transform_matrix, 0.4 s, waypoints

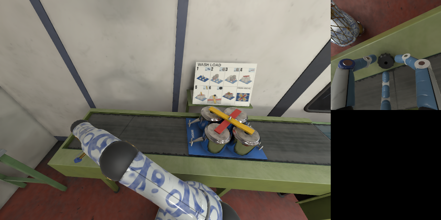R 332 538 44, 0 0 -100, 81 59 0, 48, tips 0 -33 145, 27 16 145, -27 16 145. Base. Camera 23 156 705, 73 4 -68, 6 -100 0
matrix: -0.587 0.810 0.005 0.332 0.810 0.587 -0.002 0.538 -0.004 0.003 -1.000 0.044; gripper: 0.048; thumb: 0.000 -0.033 0.145; index: 0.027 0.016 0.145; middle: -0.027 0.016 0.145
base: 0.000 0.000 0.000

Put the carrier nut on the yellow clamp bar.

matrix: -0.587 0.809 0.006 0.332 0.809 0.587 0.000 0.539 -0.004 0.005 -1.000 0.029; gripper: 0.056; thumb: 0.000 -0.036 0.147; index: 0.031 0.018 0.146; middle: -0.031 0.018 0.146
